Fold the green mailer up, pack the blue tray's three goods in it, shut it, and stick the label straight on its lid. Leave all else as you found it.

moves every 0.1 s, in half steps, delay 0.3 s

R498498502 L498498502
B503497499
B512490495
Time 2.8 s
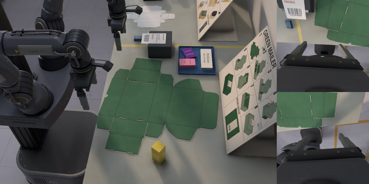C548 R446707435500600500488500401110e368649440 L468723527500600500488500401110e408650576

L500500498 B522481491
B532472487
B539465485
B543462483
B543462483
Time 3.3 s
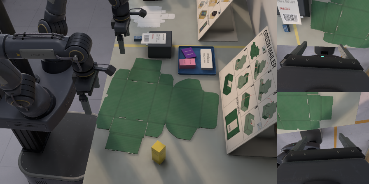C548 R450707427500600500486500401110e371649435 L474723519500600500486500401110e414650570

B540465484
B533471487
B526477489
B515487494
hold
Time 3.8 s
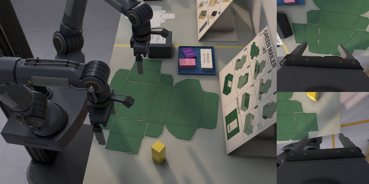C548 R464708398500600500480500402110e385649412 L493723488500600500480500402110e436650544

hold
hold
hold
hold
hold
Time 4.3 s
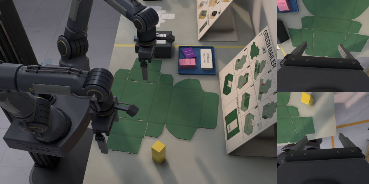C548 R466707392500600500478500402110e389649404 L497722481500600500478500402110e442650536

hold
R522526533502498500462 L520524533496502500462
R547554564504498498500 L543550563494504501500
R558562577502498498500 L554560575494506501500
R556562577502498498500 L550560572492506501500
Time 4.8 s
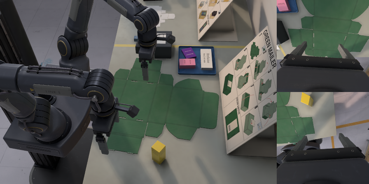C548 R467708392500600500478500402110e390649404 L498723481500600500478500402110e443650535

R554562575504498498500 L543562563492504501500
R554562575506496499500 L536570554494504499500
R554560575504496496500 L523584529
R554562575504498496500 L509592509
R551566568504498498500 L500560500
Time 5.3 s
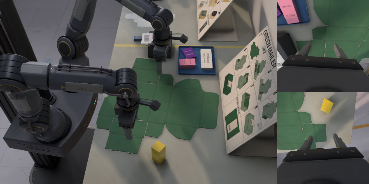C548 R483726412500600504481504402072e405649406 L512741500498600493474492404073e449653541

R542572557504498498500 L498518500
R526586539
R511596523 L498498500500500500500
R503570510 L498508500
R500534502 L498514500
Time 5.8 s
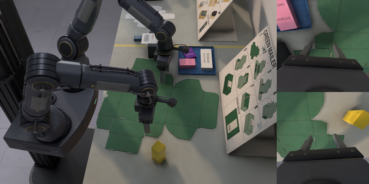C548 R497745430501600507483507402072e424654411 L514756502499600492473492404072e456657540

R498514498 L498514500
R498510498 L498512500
R498510500 L498510500
R498508500 L498508500
R498510500 L498510500
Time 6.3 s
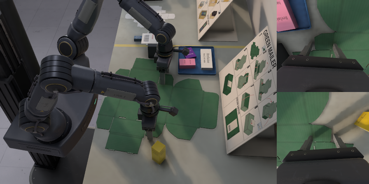C548 R498759432502600508483508402072e432658413 L514759502498600492473492404072e457657539

hold
hold
R500504504500500500500 L498504498500500500500
R501498506496500500500 L499500494504500500500
R503498508 L499500490
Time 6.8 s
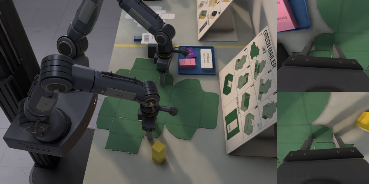C548 R498759432502600506483506402072e433658414 L514759502499600493473493404072e458658538

R501500510500498500500 L497500490
R499500510 L495500487
R501498510500500496500 L495500487498500496500
R501498506496502481500 L497498492496500479500
R499496506490502465500 L497496492492500463500
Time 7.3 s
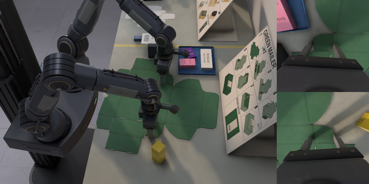C548 R499759434501600504483504401073e434658415 L514759501499600496473496404073e458658537

R499496506485500452500 L497496494494500451500
R501494506484500450500 L497496494494500449500
R501490508486502462500 L497492490496498461500
R503484510493506477500 L497486488497494477500
R505474513508508487500 L500474486485492490500
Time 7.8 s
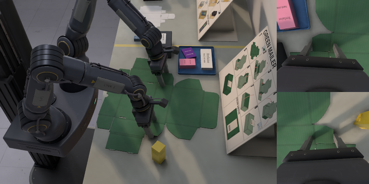C548 R499758434529596494483499402073e426653419 L514758500529596493473501404073e449653538

R504466515525508491500 L498464484474490501500
R506462519535508492500 L498462480467492506500
R508462521535506492486 L497464477465496508486
R508466521533502492500 L497468477465498508500
R506474517531500491475 L498474482469498507475
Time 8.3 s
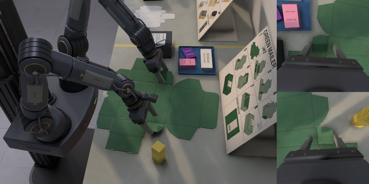C548 R500752435544590496475508403074e418649422 L514752498541590485481492402074e441649540

R504482517527500493500 L498480482473500505500
R506488519523498497473 L496486479477502503469
R503496523512492503500 L495498477489508507500
R503504527503486508492 L491506473501514510490
R500508532502488514500 L487508470507512513500
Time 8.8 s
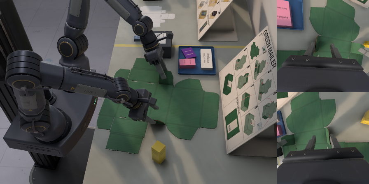C548 R502745440549585520475536410042e412650410 L514745493536585461484464408045e439651551

R500508534502492516500 L486508466504510515500
R502512536504492517500 L486512466504508517500
R504520539504492517500 L486520464504508517500
R502528532503494512500 L489526469502506514500
R501530526501496508500 L491530475501502510500
